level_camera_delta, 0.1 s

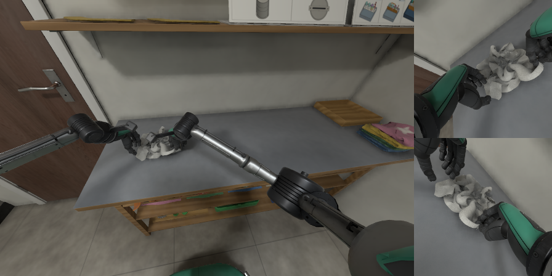R -121 444 412, -3 100 0, -45 -2 89, 0, tips 17 49 120, 28 54 125, 4 53 124, -13 49 121, -27 51 109. L -285 425 392, 11 99 2, 10 1 -99, 32, tips 15 -23 125, 21 -70 125, 4 -70 125, -13 -70 121, -28 -73 109. Base. Head -9 34. Camera 1281, 2 68 73, 100 -2 0

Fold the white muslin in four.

R517495495499497501500t502522487i491484492m500492497r500500500l500500500 L504502501500495505501t500500500i500500500m500500500r500500500l500500500 B500500500 E499500
